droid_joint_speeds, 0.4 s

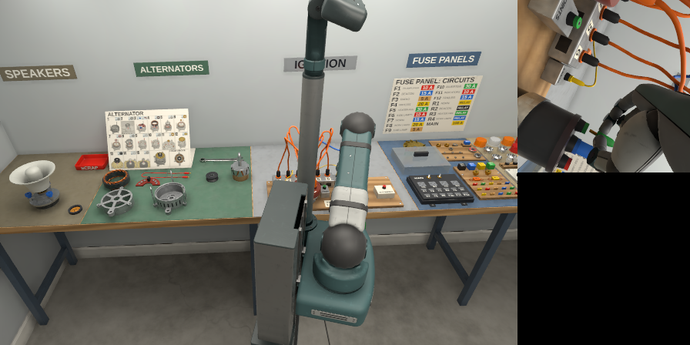R joints -89 53 107 -57 -75, 103 674 1007, 60 73 -32, -76 65 7, 0, tips 19 36 107, 19 55 108, 7 45 62. Torso joints 745. Base. Camera 11 -643 1895, -20 79 -58, 97 24 -2

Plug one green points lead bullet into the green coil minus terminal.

[0.00, 0.01, -0.01, 0.00, 0.00, 1.00, 0.000, 0.000, 0.000, 0.000, 0.000, 0.000, 0.000, 0.000, 0.000, 0.000, 0.000, 0.000, 0.000]
